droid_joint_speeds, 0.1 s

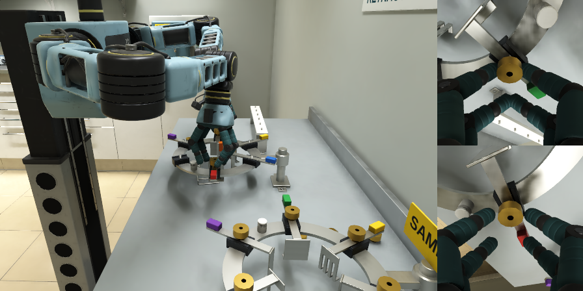R joints 89 49 -92 121 -92 101 -85, 373 -194 134, -9 -22 -97, 93 -38 0, 30, tips 19 -23 131, 19 23 131, -19 23 131, -19 -23 131. L joints 98 22 -102 115 -96 89 -131, 392 53 129, 17 17 -97, -72 69 0, 18, tips 19 16 130, 19 -18 131, -19 -4 126, -19 5 126. Torso joints 701. Base. Camera 408 -861 452, -3 92 -39, 100 3 0

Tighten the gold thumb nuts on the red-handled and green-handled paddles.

[0.02, 0.04, -0.06, 0.16, -0.28, -0.09, -1.06, 0.79, 0.000, 0.022, 0.000, 0.000, 0.039, 0.000, 0.000, -0.018, 0.000, 0.000, 0.000, 0.000, 0.00, 0.00, 0.00, 0.00, 0.00, 0.00, 0.00, 0.97, 0.000, 0.000, 0.000, 0.000, 0.000, 0.000, 0.000, 0.000, 0.000, 0.000, 0.000, 0.000, 0.001, 0.000, 0.000, 0.00]
